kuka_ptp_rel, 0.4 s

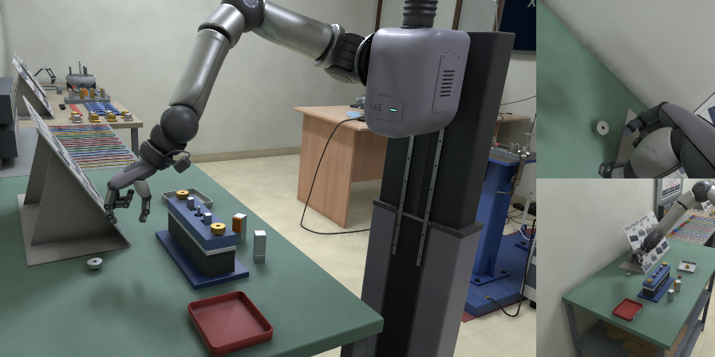R joints 115 20 20 86 69 31 -72, 606 -195 100, 1 0 -100, 92 -38 1, 24, tips 12 14 105, 12 65 105, 6 37 62, -8 34 55. Torso joints 828. Base. Camera 886 547 436, -61 -73 -31, -78 63 5

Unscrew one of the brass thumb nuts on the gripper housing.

PTP_REL {A1 0.20, A2 -5.04, A3 4.43, A4 -1.89, A5 23.58, A6 25.20, A7 20.59}
GRIP(24.3)
